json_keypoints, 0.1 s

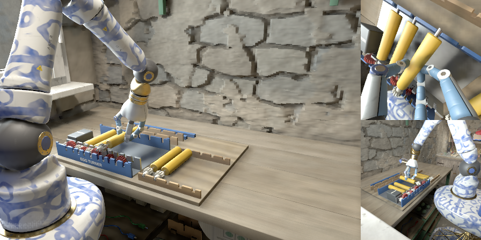R 447 73 75, 1 39 -92, 1 -92 -39, 17, tips 0 -34 146, 4 5 146, -8 5 145. Base. Camera -223 -541 433, 81 49 -32, 51 -86 -3
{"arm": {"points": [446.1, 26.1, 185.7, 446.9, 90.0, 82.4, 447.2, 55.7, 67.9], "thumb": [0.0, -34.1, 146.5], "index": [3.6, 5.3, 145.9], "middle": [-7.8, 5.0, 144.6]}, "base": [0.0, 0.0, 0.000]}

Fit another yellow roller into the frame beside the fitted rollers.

{"arm": {"points": [447.0, 25.1, 178.9, 446.2, 82.5, 72.9, 446.8, 61.6, 64.0], "thumb": [0.0, -17.0, 140.5], "index": [-11.5, -8.4, 133.0], "middle": [6.5, -4.2, 135.2]}, "base": [-0.1, -0.1, 0.000]}
